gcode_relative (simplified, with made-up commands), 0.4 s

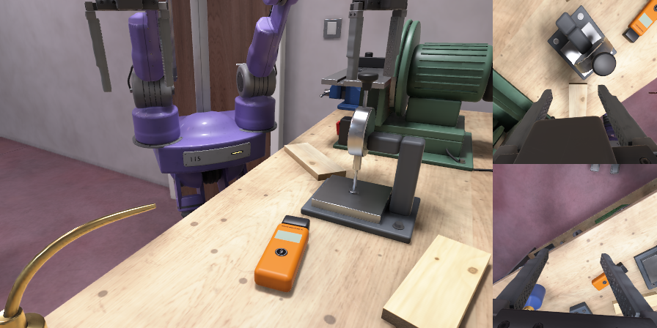R 518 -252 248, 0 0 -100, -2 100 0, 80. L 580 138 244, 0 0 -100, 0 -100 0, 70. Camera 1059 -289 328, -86 33 -39, 37 93 -2

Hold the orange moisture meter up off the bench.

T1 G91 G1 X26.8 Y21.5 Z-24.3 A-0.1 B0.7 C16.5 S80.0
T2 G91 G1 X-8.2 Y-14.9 Z0.9 A-0.2 B-2.5 C-4.1 S66.0
